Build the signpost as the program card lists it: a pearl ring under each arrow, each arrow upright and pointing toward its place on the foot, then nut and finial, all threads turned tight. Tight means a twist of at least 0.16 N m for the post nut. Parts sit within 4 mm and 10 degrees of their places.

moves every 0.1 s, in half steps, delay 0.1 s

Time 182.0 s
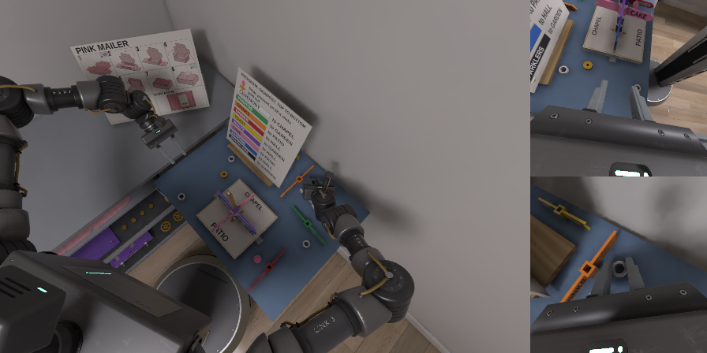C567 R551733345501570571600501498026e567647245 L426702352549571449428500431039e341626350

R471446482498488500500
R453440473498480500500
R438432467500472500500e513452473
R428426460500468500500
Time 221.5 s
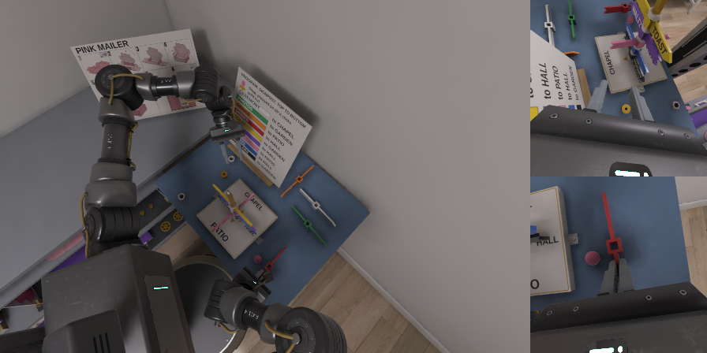C567 R501729257534587537574500433005e521625224 L475702350520571433404500471039e399642376

R497422518500470500500
R495412520500464500500
R493408522500462500500e529448413
R491408524500462502500e523452415
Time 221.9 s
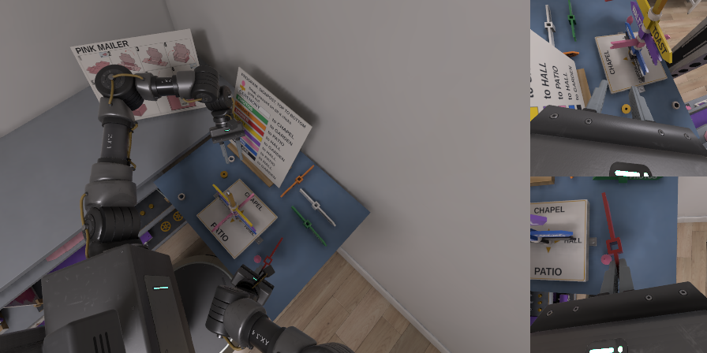C567 R500712261525587543587499451005e527615208 L475702350520571432404500471039e399642376

R487410523502460502500
R485412523502460500500
R483414521500462500500
R481414521500462500500
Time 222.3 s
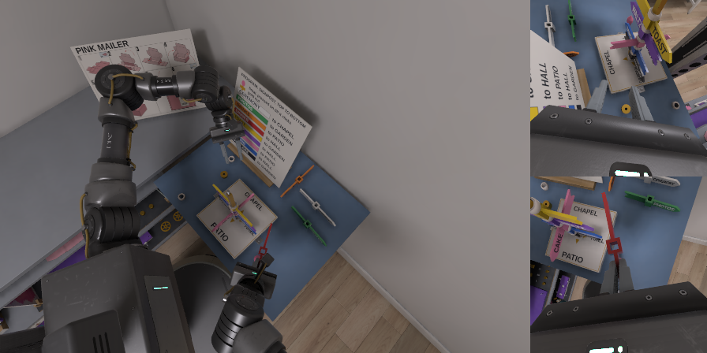C567 R497694266512587549597500477005e530607194 L475702350520571433404500471039e399642376

R477416521500460500500
R475418521500460500500e494474466
R473420523500462500500e489474475
R473422523502462500500e487478483
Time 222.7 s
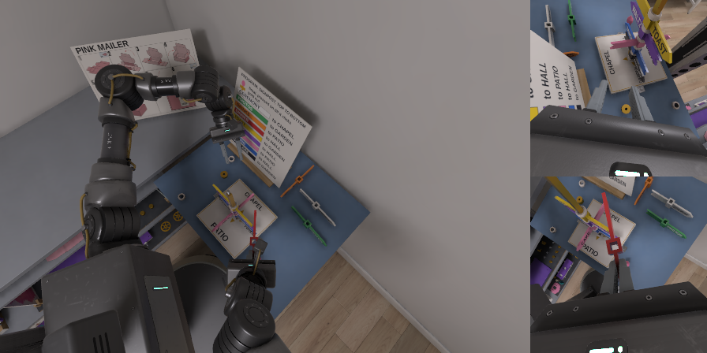C567 R492677270498587550600500504005e529602186 L475702350520571433404500471039e399642376

R471426524500462500500e486482493
R471430526500460500500e484482503
R466434532500460500500e481482515
R466440536500462502500e479482523
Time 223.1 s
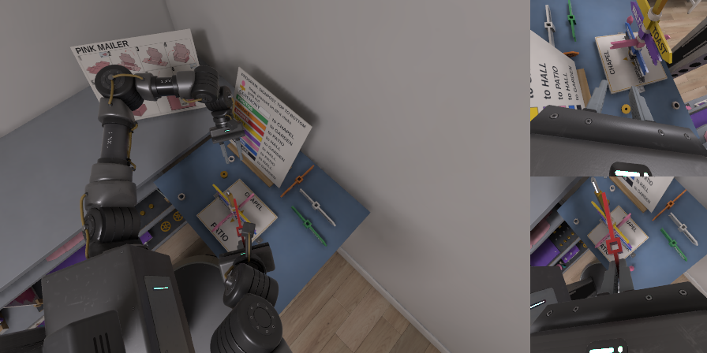C567 R486661275484587547595500532005e526598187 L475702350520571433404500471039e399642376

R464454546500462502500
R463474562502462500500
R464496574502464500500
R466514580500470500500
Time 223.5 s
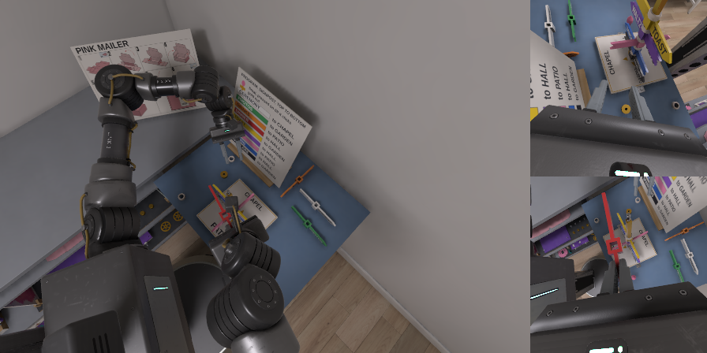C567 R478653286472587541583500556005e519597198 L475702349520571433404500471039e399642376

R472524573500478500500
R479522557502484500500
R488512533502490500500
R495504512
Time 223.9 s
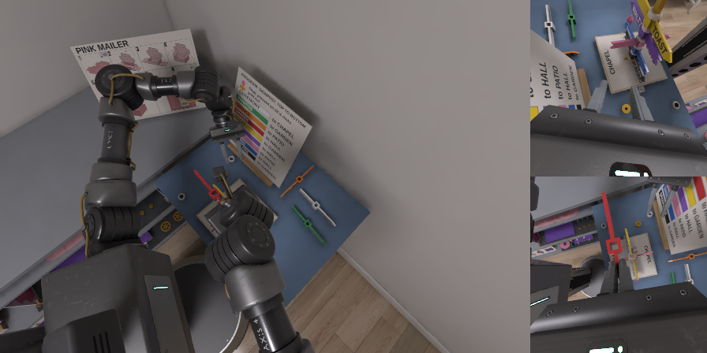C567 R473657299466587536573500569005e514600211 L475702350520571433404500471039e399642376

hold
hold
hold
R518500503
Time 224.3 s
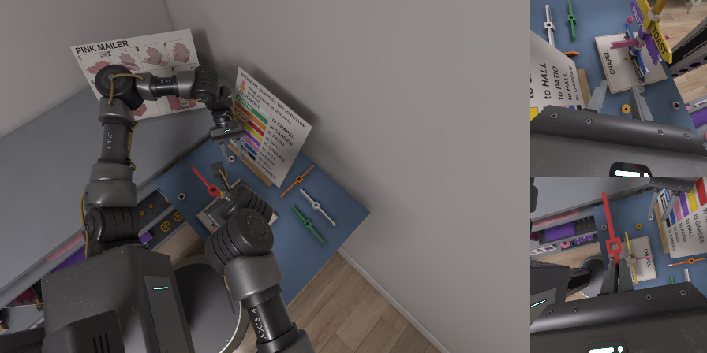C567 R473658300465586536572500569005e514600211 L475702350520571433404500471039e399642376

R536500508
R544504510
R538508508500498500500
R524516505
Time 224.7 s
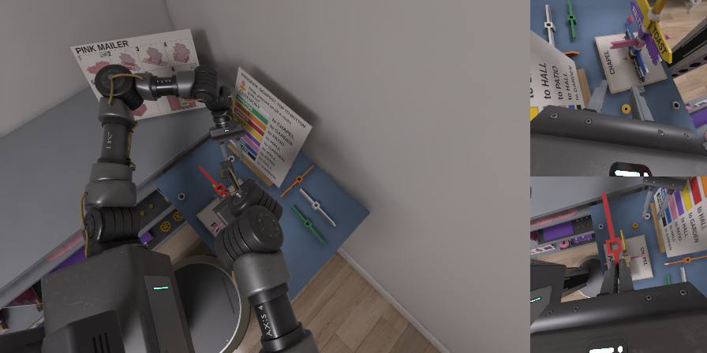C567 R479658302465586536572500569005e515601211 L475702350520571433404500471039e399642376

R508522500
R500526500
R500524500
R500522498
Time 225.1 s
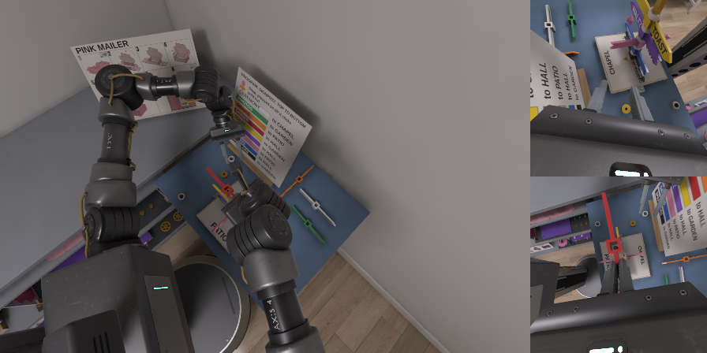C567 R481663302465587536572500570005e516604212 L475702350520571433404500471039e399642376

R500518498
R500514500
R500512500
R498512498
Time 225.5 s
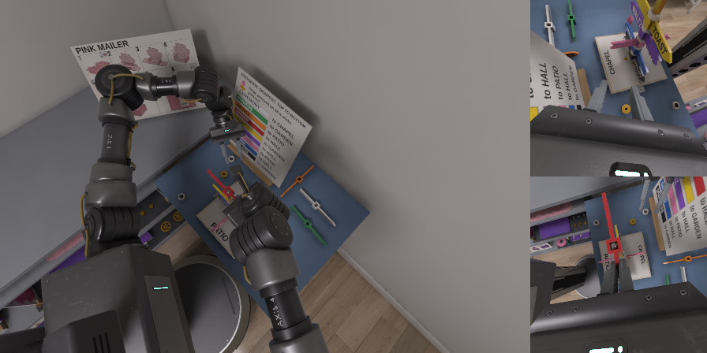C567 R481666302465587536572500570005e518605213 L475702350520571433404500471039e399642376

R500514498
R500522500
R500534500
R500552500
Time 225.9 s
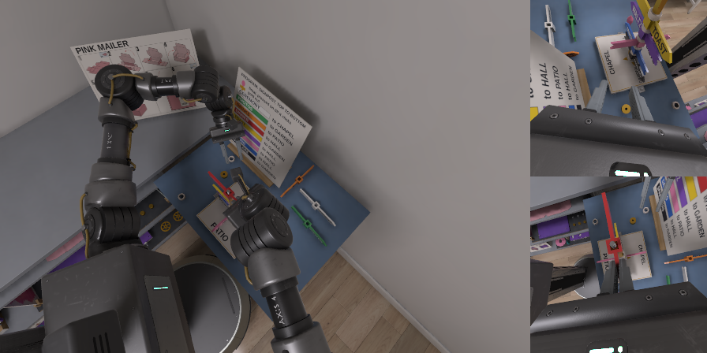C567 R481670302465587536572500570005e519608213 L475702350520571433404500471039e399642376

R500566500
R500574498
R500570500
R500560500
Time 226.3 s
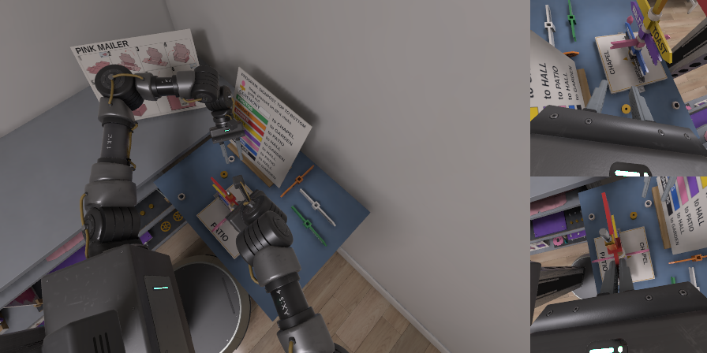C567 R481684302465587536572500570005e523616216 L475702350520571433404500471039e399642376

R498544500
R500530498
R500520500
R500510500
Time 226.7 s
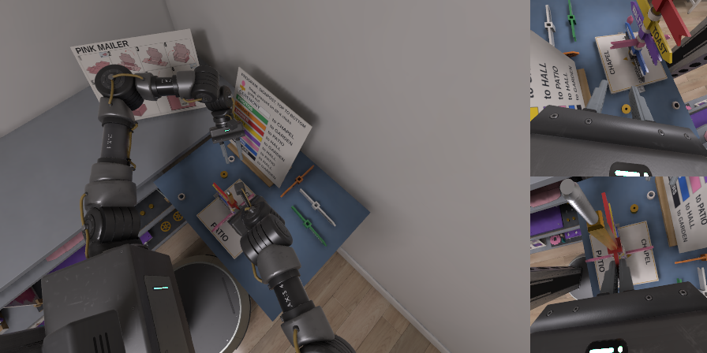C567 R481693302465587536572500570005e524620217 L475702350520571433404500471039e399642376

R500504500500500500517
hold
hold
hold
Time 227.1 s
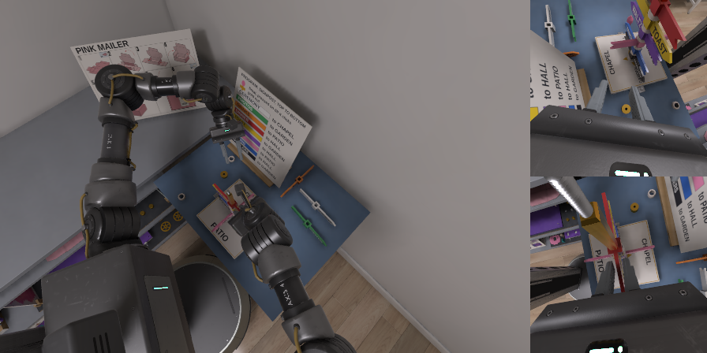C567 R481694302465587536572500570022e524621217 L475702350520571433404500471039e399642376

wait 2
R509486488
R519474479
R528468469
R530472464500500500500
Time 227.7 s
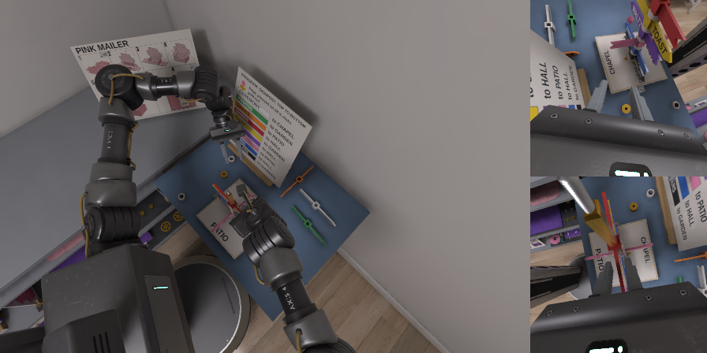C567 R484690300465587536572500570022e526618213 L475702350520571433404500471039e399642376

R536482456
R545494448
R558506435e534496432
R566514423
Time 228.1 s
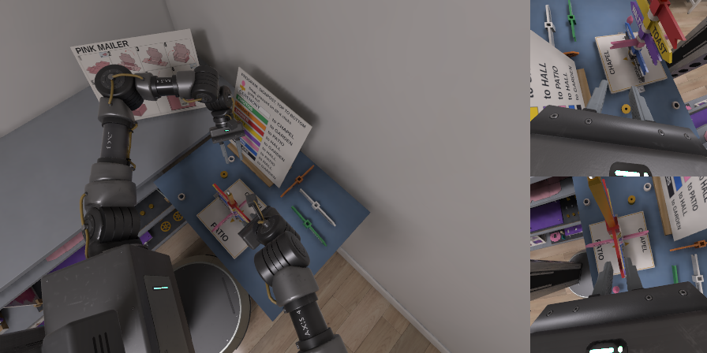C567 R492687290465587536572500570022e532616201 L475702350520571432404500471039e399642376

R568518418
R570520418
R570520420
R570520420
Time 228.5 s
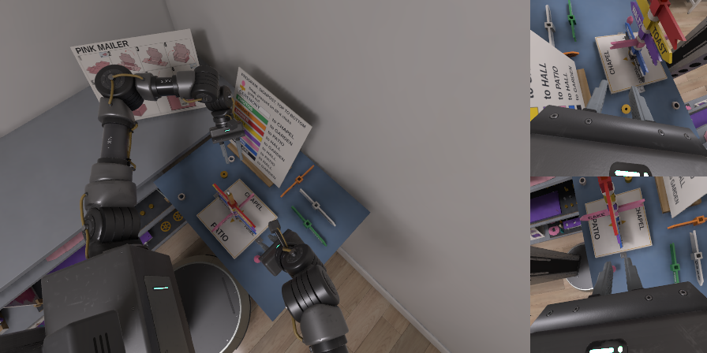C567 R506691274465586536572500570022e540619184 L475702350520571433404500471039e399642376

R568520418
R568520418
R570520418e510510420
R570520418e504506424
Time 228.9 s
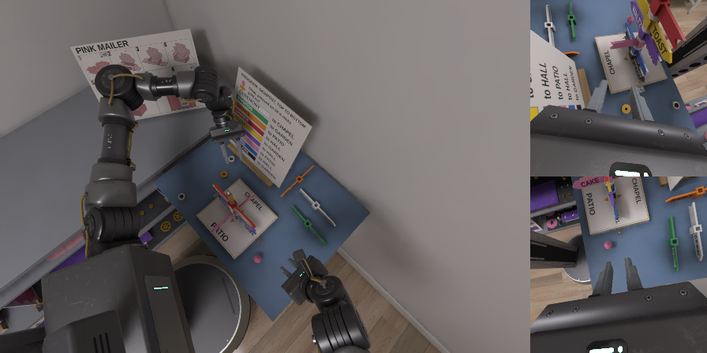C567 R521695258465586536572500570022e544622167 L475702350520571433404500471039e399642376

R568518420e502506428
R568518420e499508434
R570518420e497508438
R568518422e495506444
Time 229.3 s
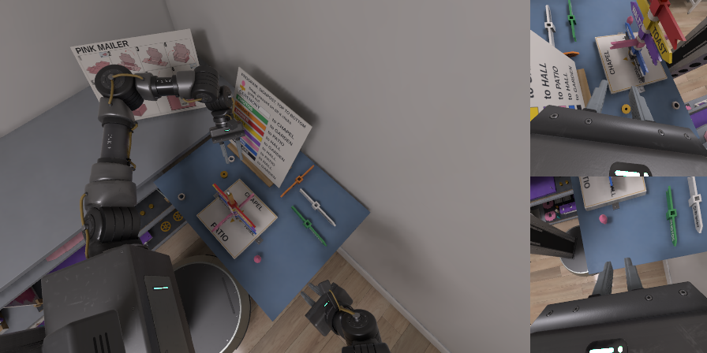C567 R535699241465586536572500570022e544623153 L475702350520571433404500471039e399642376

R564516425
R558516433
R545514450
R532510464
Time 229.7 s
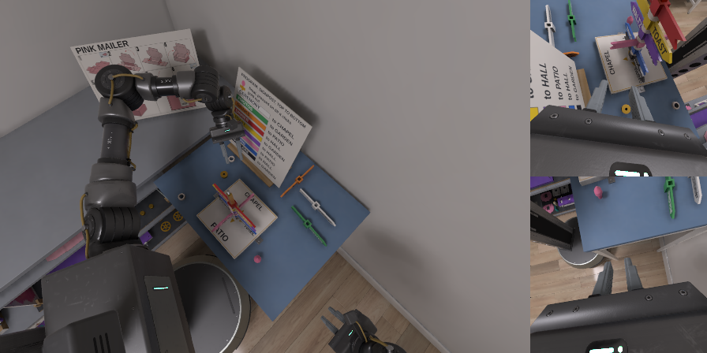C567 R548703226465586536572500570022e543625144 L475702350520571433404500471039e399642376

R515504481
hold
hold
hold
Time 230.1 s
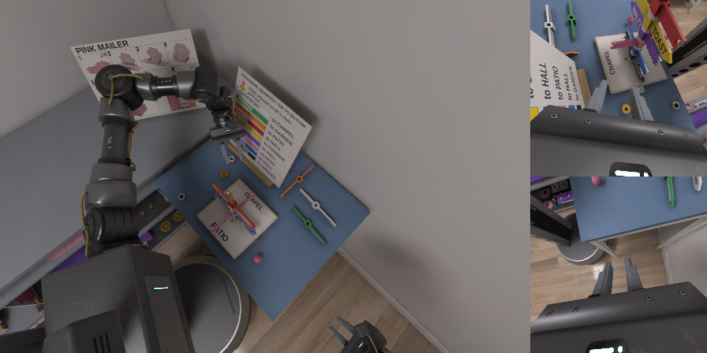C567 R551703223465587536572500570022e543625143 L475702350520571433404500471039e399642376

B500500502
R500500500 B500500510
B500500523
R500500502 L498500502 B500500536
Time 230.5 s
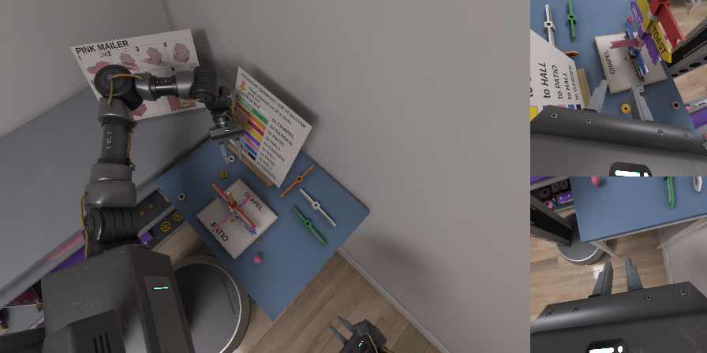C567 R551704225465587535571500571022e545625147 L473702350521571433405500469039e395642376

B500500547
R498498504 L496500502 B500500556
B500500564
R498500502 L498500500 B500500571
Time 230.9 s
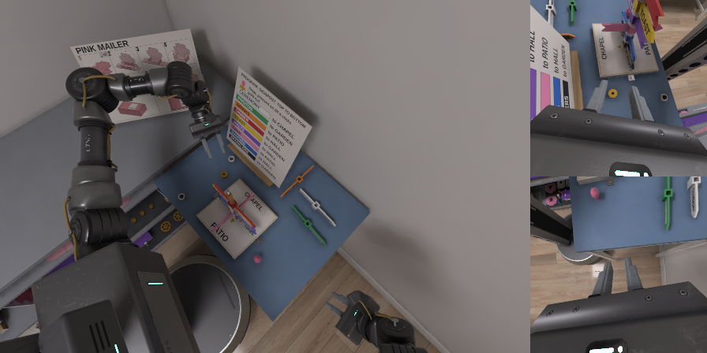C567 R549703245460587530560500580022e554625168 L453702357531571437410500456039e370642371

B500500578
B500500580
L498500500 B500500582
B500500580
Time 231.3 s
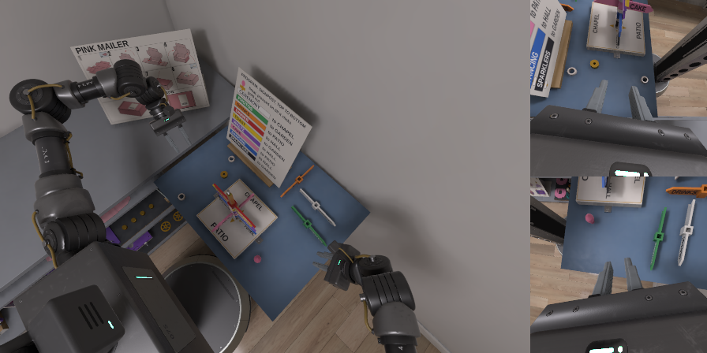C567 R539704274454587520540500591022e561625201 L420702362544571445422500437039e336642356

B500500578
B500500573
B500500567
B500500558
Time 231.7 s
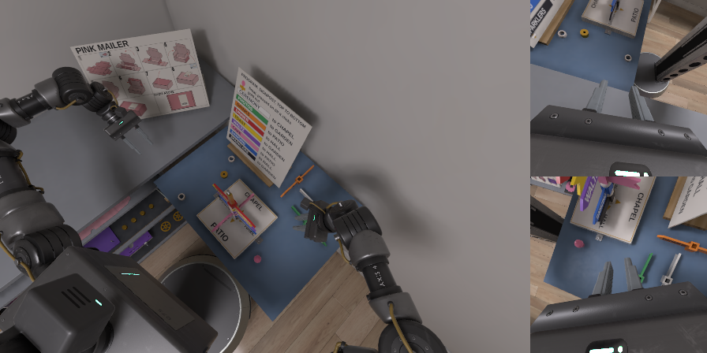C567 R523704300451587510519500598022e561625233 L387702360555571456438500421039e307642336

B500500549
R502500498 L504498500 B500500538
B500500527
R504500498 B500500515
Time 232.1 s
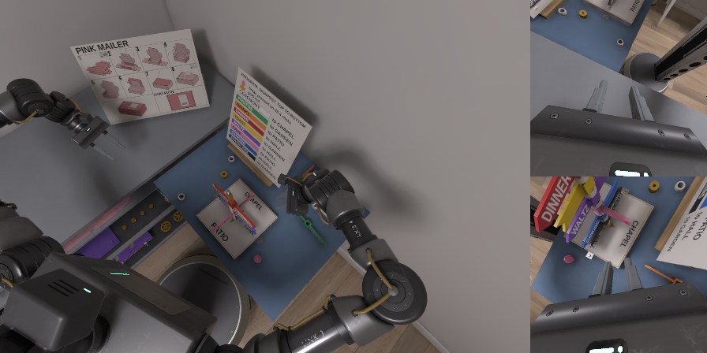C567 R511704313450587503506500600022e558625250 L369702355561571464449500414039e294642323

R504500498 L504500500
hold
hold
hold
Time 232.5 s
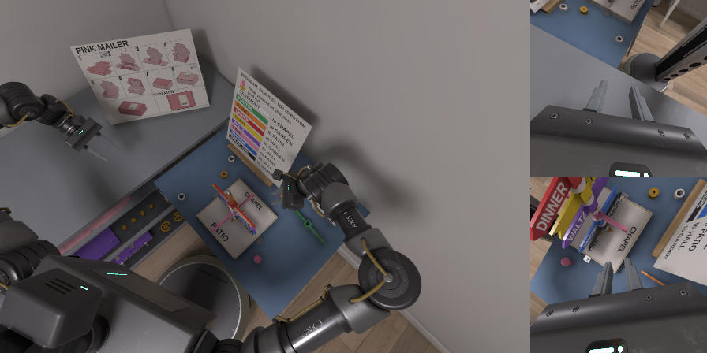C567 R509704315450587502504500600022e558625251 L367702354561571465451500413039e294642322

hold
L519508491500506500500
L541516480500512500503
L564526467500518500500
